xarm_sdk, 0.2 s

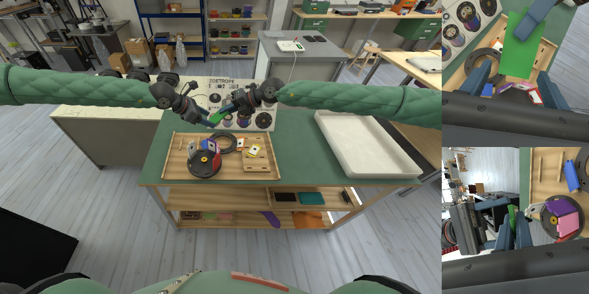R 722 -4 311, 15 82 -55, 20 -57 -79, 5. L 700 52 292, 25 -70 -67, -94 -34 0, 72. Base. Head 0 48. Camera 145 0 744, 66 0 -75, 1 -100 0
right.set_servo_cartesian([722.4, -4.5, 310.8, -124.9, -14.7, -0.4])
right.set_gripper_position(41)
left.set_servo_cartesian([699.9, 51.9, 291.8, 179.9, -47.9, -69.8])
left.set_gripper_position(555)
base.move(0.0, 0.0, 0.0)
head.move(0.4, 47.9)

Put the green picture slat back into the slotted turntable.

right.set_servo_cartesian([722.2, -4.4, 311.0, -124.9, -14.8, -0.4])
right.set_gripper_position(3)
left.set_servo_cartesian([690.6, 83.8, 317.5, 180.1, -47.4, -69.9])
